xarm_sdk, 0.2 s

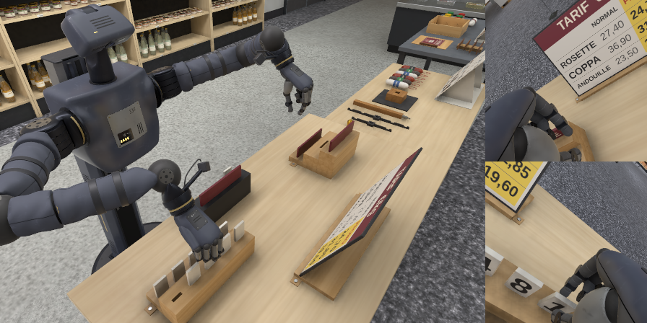R 586 -186 113, 0 0 -100, 99 -11 0, 7, tips 15 31 124, 16 63 126, 7 44 74, -10 40 66, -21 39 59. L 558 300 271, 0 0 -100, -100 0 0, 8, tips 15 -31 125, 16 -63 126, 7 -44 74, -10 -40 66, -21 -39 59. Camera 924 -545 758, -44 66 -61, 83 55 0
right.set_servo_cartesian([586.5, -186.3, 112.5, -180.0, 0.0, 83.9])
right.set_gripper_position(65)
right.move_thumb(14.9, 31.0, 124.2)
right.move_index(15.6, 62.9, 125.7)
right.move_middle(6.6, 43.8, 73.7)
right.move_ring(-9.5, 39.7, 66.0)
right.move_little(-21.4, 39.1, 59.2)
left.set_servo_cartesian([557.6, 300.5, 270.7, -179.9, -0.1, -90.1])
left.set_gripper_position(69)
left.move_thumb(15.0, -30.6, 124.7)
left.move_index(15.6, -62.8, 125.8)
left.move_middle(6.6, -44.1, 73.9)
left.move_ring(-9.9, -39.9, 65.7)
left.move_little(-21.4, -38.9, 59.2)

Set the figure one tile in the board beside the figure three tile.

right.set_servo_cartesian([585.7, -186.3, 113.4, -180.0, 0.0, 84.4])
right.set_gripper_position(67)
right.move_thumb(14.9, 31.3, 124.0)
right.move_index(15.5, 62.8, 125.7)
right.move_middle(6.5, 43.9, 73.0)
right.move_ring(-9.5, 39.4, 65.6)
right.move_little(-21.1, 38.3, 58.6)
left.set_servo_cartesian([557.7, 300.5, 270.6, -179.9, -0.1, -90.1])
left.move_thumb(15.0, -30.4, 124.8)
left.move_index(15.0, -62.8, 125.8)
left.move_middle(6.6, -44.1, 73.5)
left.move_ring(-9.9, -39.7, 65.3)
left.move_little(-21.2, -38.9, 59.3)
